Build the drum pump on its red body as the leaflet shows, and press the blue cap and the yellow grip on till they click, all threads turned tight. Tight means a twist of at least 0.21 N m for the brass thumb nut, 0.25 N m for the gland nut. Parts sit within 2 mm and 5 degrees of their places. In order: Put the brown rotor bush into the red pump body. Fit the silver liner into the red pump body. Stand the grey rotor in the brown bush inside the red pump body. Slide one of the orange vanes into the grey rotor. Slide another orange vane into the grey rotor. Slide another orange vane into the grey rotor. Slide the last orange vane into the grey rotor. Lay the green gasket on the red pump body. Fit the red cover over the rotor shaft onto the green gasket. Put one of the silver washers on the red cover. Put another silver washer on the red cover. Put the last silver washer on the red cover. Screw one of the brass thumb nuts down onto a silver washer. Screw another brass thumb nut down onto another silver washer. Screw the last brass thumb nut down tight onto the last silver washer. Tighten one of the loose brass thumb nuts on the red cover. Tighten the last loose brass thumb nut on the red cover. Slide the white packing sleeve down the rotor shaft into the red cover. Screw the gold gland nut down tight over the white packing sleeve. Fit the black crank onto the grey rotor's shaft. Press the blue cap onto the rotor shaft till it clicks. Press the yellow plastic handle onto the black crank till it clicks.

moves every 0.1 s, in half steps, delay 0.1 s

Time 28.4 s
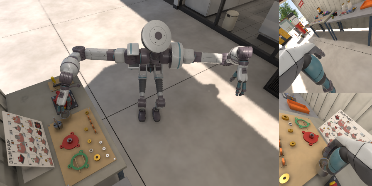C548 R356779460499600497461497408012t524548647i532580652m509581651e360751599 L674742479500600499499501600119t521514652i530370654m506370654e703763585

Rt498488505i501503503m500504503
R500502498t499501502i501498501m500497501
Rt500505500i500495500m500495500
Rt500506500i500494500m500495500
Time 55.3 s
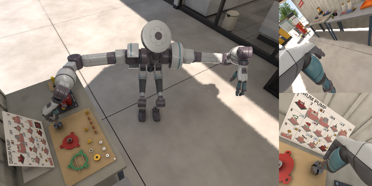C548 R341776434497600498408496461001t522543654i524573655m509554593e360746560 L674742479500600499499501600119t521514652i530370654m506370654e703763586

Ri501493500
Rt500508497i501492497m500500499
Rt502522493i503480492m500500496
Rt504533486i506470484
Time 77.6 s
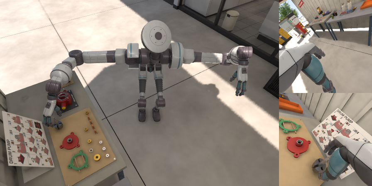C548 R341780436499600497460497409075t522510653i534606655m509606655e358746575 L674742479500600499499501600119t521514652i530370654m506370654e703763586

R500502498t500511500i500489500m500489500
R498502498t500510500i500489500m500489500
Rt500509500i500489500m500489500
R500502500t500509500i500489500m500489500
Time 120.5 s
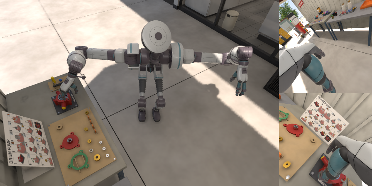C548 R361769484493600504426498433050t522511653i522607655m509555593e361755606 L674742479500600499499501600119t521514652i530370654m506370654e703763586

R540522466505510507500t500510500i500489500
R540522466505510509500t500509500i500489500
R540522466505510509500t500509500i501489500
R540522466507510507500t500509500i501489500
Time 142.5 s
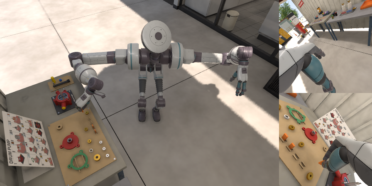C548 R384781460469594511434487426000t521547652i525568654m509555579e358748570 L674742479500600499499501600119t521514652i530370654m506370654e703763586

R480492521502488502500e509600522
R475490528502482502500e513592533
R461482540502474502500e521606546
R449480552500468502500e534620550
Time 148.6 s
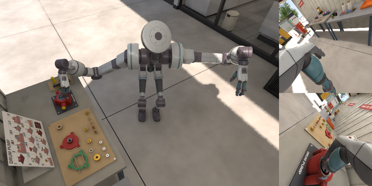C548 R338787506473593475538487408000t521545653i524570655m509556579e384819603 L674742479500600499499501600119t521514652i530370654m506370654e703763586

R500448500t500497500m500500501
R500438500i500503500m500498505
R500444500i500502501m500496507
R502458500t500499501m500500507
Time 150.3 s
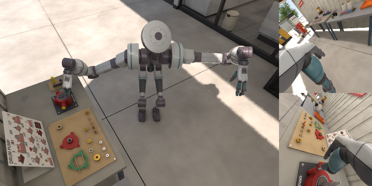C548 R353775491474595483504483402005t521540653i524576655m509555593e377811597 L674742479500600499499501600119t521514652i530370654m506370654e703763586

R554512444495534491500
R554514442496534489500
R554512442496534489500
R554514444497534491500
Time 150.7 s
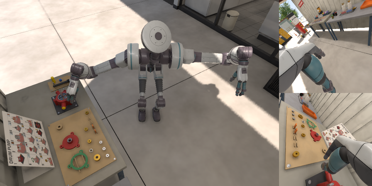C548 R365778478477596487477482404005t521540653i524576655m509555593e374806593 L674742479500600499499501600119t521514652i530370654m506370654e703763586

R554512444497534491500
R556512442495534491500
R554512444495534491500
R552512446498534489500
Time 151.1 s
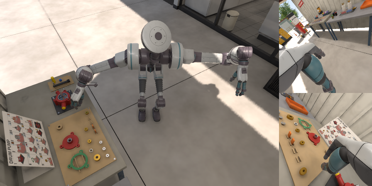C548 R377781466480598491452483414005t521540653i524576655m509555593e367794584 L674742479500600499499501600119t521514652i530370654m506370654e703763586

R547510449497530491500
R542508456497526493500
R539506462497522493500
R529504470497518493500
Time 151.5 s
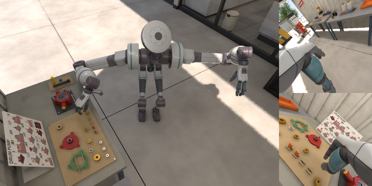C548 R388784455484599494432485428005t521540653i524576655m509555593e360770573 L674742479500600499499501600119t521514652i530370654m506370654e703763586

R520504479497514493500
R519504481497512493500
R520504479499512496500
R522504477499512496500
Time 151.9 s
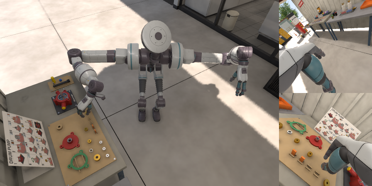C548 R393785449487599495423486437005t521540653i524576655m509555593e359734568 L674742479500600499499501600119t521514652i530370654m506370654e703763586

R530506468497516493500
R537508461497522491500
R541508460499524492500
R536508465499520494500
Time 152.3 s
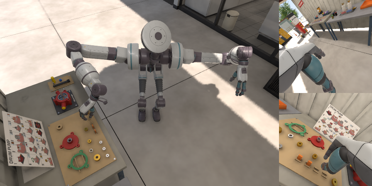C548 R399787443490599495415489448005t521540653i524576655m509555593e367711555 L674742479500600499499501600119t521514652i530370654m506370654e703763586

R525506474499514496500
R510502487498508498500
hold
hold
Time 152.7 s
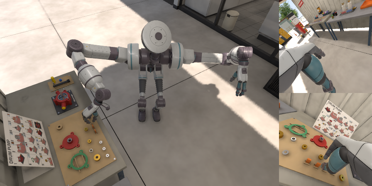C548 R405788437492600496409491459005t521540653i524576655m509555593e373702544 L674742479500600499499501600119t521514652i530370654m506370654e703763586

hold
R503514492
R507528485
R506536487500502500500
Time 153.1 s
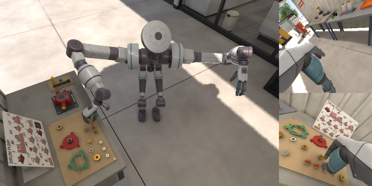C548 R405789437493600495409491459005t521540653i524576655m509555593e373702543 L674742479500600499499501600119t521514652i530370654m506370654e703763586

R503536492
R500532498
R500526500
R500514500
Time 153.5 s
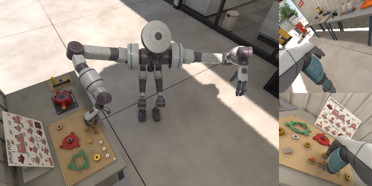C548 R405796435492600495409491460005t521540653i524576655m509555593e375703538 L674742479500600499499501600119t521514652i530370654m506370654e703763586

R500504500
hold
hold
Rt500503500i500496500
Rt500504500i500495500
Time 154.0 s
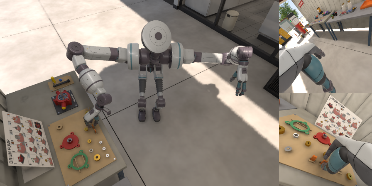C548 R405798435493600495409491460005t521540653i524576655m509555593e375703538 L674742479500600499499501600119t521514652i530370654m506370654e703763586

Rt500504500i500495500
Rt500504500i501494500
Rt500504500i501495500
Ri501494500
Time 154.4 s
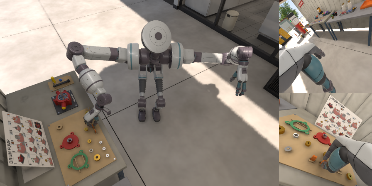C548 R405798435493600495409491460000t522545653i524570655m509555593e375703538 L674742479500600499499501600119t521514652i530370654m506370654e703763586

Rt499500500i500498499
Rt500505498i501493497m500500498
Rt501510496i502489495m500499496
Rt502514495i502487495
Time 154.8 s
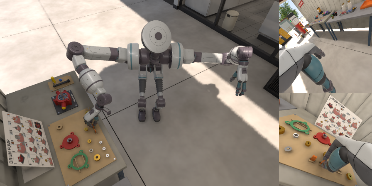C548 R405798435493600495409491460000t521545653i525567655m509555592e375703538 L674742479500600499499501600119t521514652i530370654m506370654e703763586

R500492500m500500496
R500478500m500500496
R495458505m500500496
R485442516m500500496
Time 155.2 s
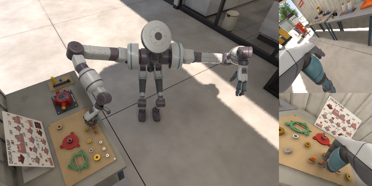C548 R405795435492600495409491460000t521546652i525567655m509554587e375703538 L674742479500600499499501600119t521514652i530370654m506370654e703763586

R468440533
R447450550m500500496
R440462557
R447472552m500500496
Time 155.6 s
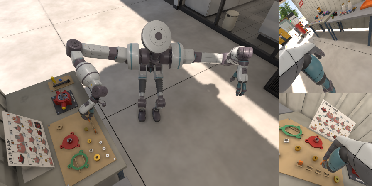C548 R397783443493600495409491460000t521546652i525567655m509554582e369707552 L674742479500600499499501600119t521514652i530370654m506370654e703763586

R454476545
R457476541
R462480536m500501499
R469484529500500500500
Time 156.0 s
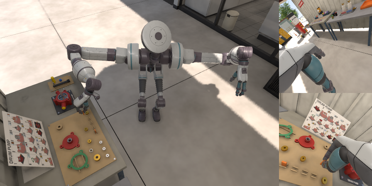C548 R387777453493600495409492459000t521546652i525567655m509554579e361727567 L674742479500600499499501600119t521514652i530370654m506370654e703763586

R471486526e494644501
R471488528e502626498
R469488529e505592507
R461480538e508580511
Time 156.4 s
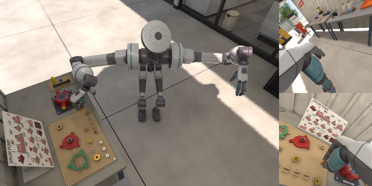C548 R381774459494600494409492459000t521546652i525567655m509555579e359757569 L674742479500600499499501600119t521514652i530370654m506370654e703763586

R451472549e509574522
R444470556e507552534
R440468559e502526547
R437464561500502502500e502512551
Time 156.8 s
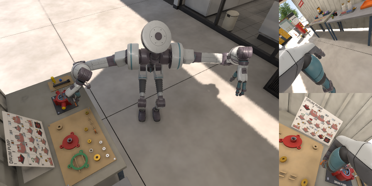C548 R371768469494600494409492459000t521546652i525567655m509555579e361774574 L674742479500600499499501600119t521514652i530370654m506370654e703763586

R434464566e504512551
R430460569e504512549
R428460569e505510545
R428460569500500500500e505508541
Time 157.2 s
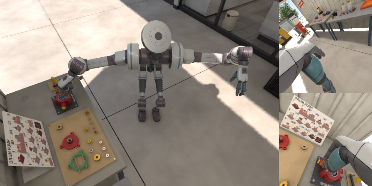C548 R356760484494600493409491460000t521546652i525567655m509555579e362777585 L674742479500600499499501600119t521514652i530370654m506370654e703763586

R428462569e506510537
R430468569e507510532
R430494568e512516553
R435524564500500500500e517522568
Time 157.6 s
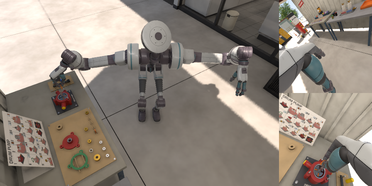C548 R340752499494600493409492459000t521546652i525567655m509555579e363780593 L674742479500600499499501600119t521514652i530370654m506370654e703763586

R449562548e526542565
R469590527e532558554
R484600514e534558550
R493596507e533552546
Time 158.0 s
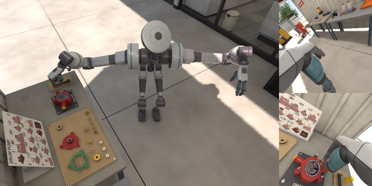C548 R331767509495600493409492459000t521546652i525567655m509555579e368789607 L674742479500600499499501600119t521514652i530370654m506370654e703763586

R495572505498502500500e527538533
R497548504
R498524502t503512496
R500510500
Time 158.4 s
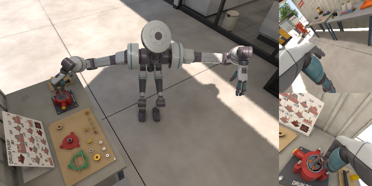C548 R329781510495600492409492460000t521546652i525567655m509555579e374797614 L674742479500600499499501600119t521514652i530370654m506370654e703763586

hold
hold
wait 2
R500500498
R501502494502502500500
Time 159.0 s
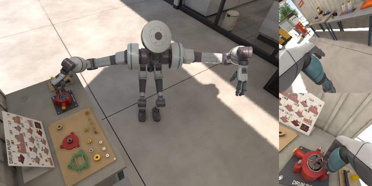C548 R329782510495600492409492460000t522546652i525567655m509555579e375798615 L674742479500600499499501600119t521514652i530370654m506370654e703763586

R500502490502504498500
R500502490502504498500
R499504494
R501506496500502500500
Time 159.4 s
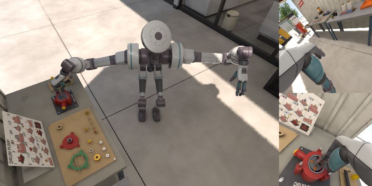C548 R330782508495600494408493462000t522546652i525567655m509555579e373796613 L674742479500600499499501600119t521514652i530370654m506370654e703763586

R500506498
R500504500
R500506502
R500508500
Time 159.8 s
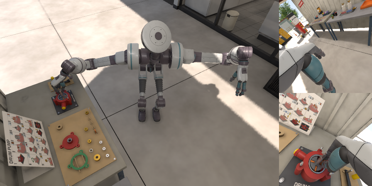C548 R330783508495600494407493463000t522546652i525567655m509555579e374796613 L674742479500600499499501600119t521514652i530370654m506370654e703763586

R500508500
R500508500
R500510500
R502510498
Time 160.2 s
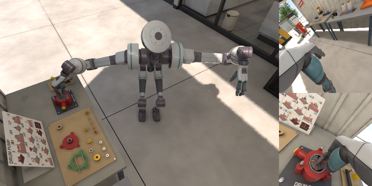C548 R330785508495600494407493463000t522546652i525567655m509555579e374797614 L674742479500600499499501600119t521514652i530370654m506370654e703763586

R502510498
R500510498
R500508498
R500504498
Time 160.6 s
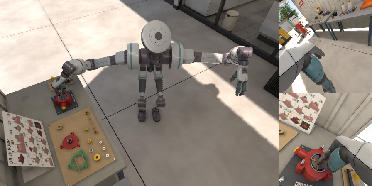C548 R330787507495600494407493463000t522546652i525567655m509555579e375798614 L674742479500600499499501600119t521514652i530370654m506370654e703763586

hold
hold
Rt503510497i502490497
Rt501504499i501496499
Rt500499500i500500499
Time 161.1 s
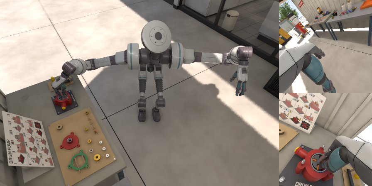C548 R330788507495600494407493463000t522546652i525567655m509555579e375798614 L674742479500600499499501600119t521514652i530370654m506370654e703763586

Ri500501500
Rt500499500
R500498500i500501500
R502490500t500498500i499502500
